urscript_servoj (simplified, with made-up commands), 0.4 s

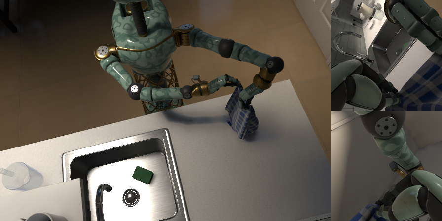R joints 84 -21 95 58 52 -7 -150, 361 323 1174, 12 87 -47, 7 47 88, 0, tips 11 32 105, 18 41 105, 4 43 106. L joints 112 36 121 14 -88 -110 -94, 466 325 1177, 24 5 -97, -17 99 0, 0, tips 15 -33 105, 18 -44 106, 4 -38 104. Torso joints 749. Camera 874 36 2182, -42 -1 -91, 21 97 -11
right: servoj([1.4618, -0.3595, 1.6574, 1.0181, 0.9001, -0.1245, -2.6187])
right: rq_move(255)
right: set_thumb([0.011, 0.032, 0.105])
right: set_index([0.018, 0.041, 0.105])
right: set_middle([0.004, 0.043, 0.106])
left: servoj([1.9563, 0.6319, 2.1140, 0.2478, -1.5404, -1.9220, -1.6471])
left: rq_move(255)
left: set_thumb([0.015, -0.033, 0.105])
left: set_index([0.018, -0.044, 0.106])
left: set_middle([0.004, -0.038, 0.104])
set_torso([0.749])

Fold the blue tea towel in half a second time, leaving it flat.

right: servoj([1.4516, -0.3548, 1.6695, 1.0319, 0.8956, -0.1129, -2.6302])
right: set_thumb([0.017, 0.066, 0.086])
right: set_index([0.015, 0.019, 0.092])
right: set_middle([0.004, 0.030, 0.099])
left: servoj([1.9526, 0.6360, 2.1161, 0.2581, -1.5386, -1.9211, -1.6416])
left: rq_move(253)
left: set_thumb([0.017, -0.068, 0.086])
left: set_index([0.015, -0.020, 0.093])
left: set_middle([0.004, -0.030, 0.099])
